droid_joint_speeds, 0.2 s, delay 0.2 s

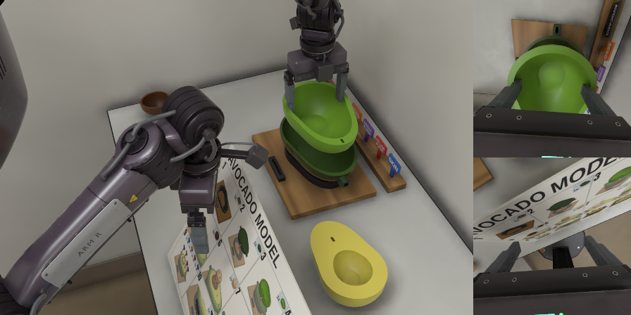R joints 9 -4 -46 105 9 -114 37, 372 50 244, 0 0 -100, 0 -100 0, 110. L joints 87 43 -127 55 -53 23 -140, 565 422 168, 2 -7 -100, 94 35 -1, 101. Torso joints 856. Base. Camera 486 -516 955, -7 70 -71, 100 5 -5

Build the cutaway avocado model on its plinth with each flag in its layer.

[0.00, 0.00, 0.00, -0.01, 0.00, 0.00, 0.00, 0.00, -0.19, -0.06, 0.02, -0.18, 0.16, 0.07, -0.03, 0.00, 0.000, 0.000, 0.000, 0.00]
